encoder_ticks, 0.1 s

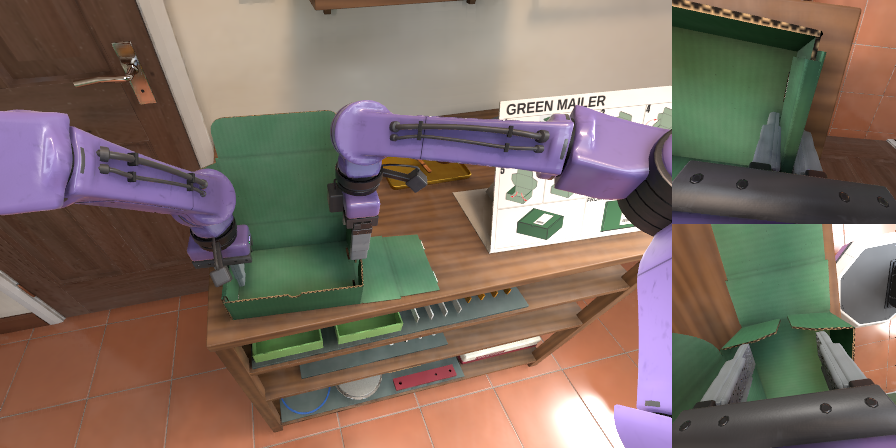R joints 114 31 71 97 -40 -98 1, 497 -92 110, 0 1 -100, -100 -1 0, 71. L joints 142 -4 14 102 4 -47 33, 493 137 23, 0 0 -100, -1 100 0, 13. Torso joints 644. Base. Head -7 48. Camera 128 -11 558, 66 -9 -74, -13 -99 0
3345,2401,2854,3155,1589,936,2055,71,3664,1998,2212,3214,2091,1517,2426,13,644,0,0,2048,1963,2595

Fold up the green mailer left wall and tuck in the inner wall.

3346,2401,2854,3157,1589,936,2055,71,3676,1996,2212,3231,2083,1544,2421,7,644,0,0,2048,1963,2595
